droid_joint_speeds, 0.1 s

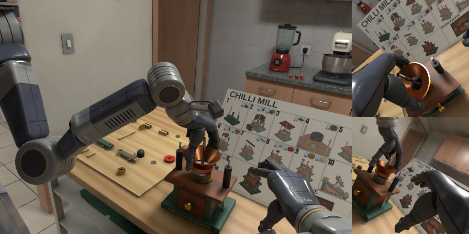R joints 37 51 -50 46 115 -81 -85, 580 -141 1034, 5 66 -75, 26 72 64, 96, tips 15 -12 123, 21 106 124, 4 106 125, -13 107 122, -28 104 102. L joints -56 40 34 88 -48 -92 41, 524 23 1042, 2 -5 -100, -87 -50 1, 83, tips 15 5 125, 24 -99 125, 6 -88 125, -10 -43 56, -22 -42 51. Torso joints 702. Base. Camera 269 -473 1392, 31 86 -40, 94 -33 3

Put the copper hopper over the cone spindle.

[0.00, 0.00, 0.00, 0.00, 0.00, 0.00, 0.00, 0.00, 0.000, 0.000, 0.000, 0.000, 0.000, 0.000, 0.000, 0.000, 0.000, 0.000, 0.000, 0.000, 0.000, 0.000, 0.000, -0.01, -0.04, 0.01, -0.02, 0.02, 0.04, 0.05, 0.28, 0.000, 0.000, 0.000, 0.000, 0.000, 0.000, 0.000, 0.000, 0.000, 0.000, 0.000, 0.000, 0.000, 0.000, 0.000, 0.000, 0.000, 0.000, 0.00]
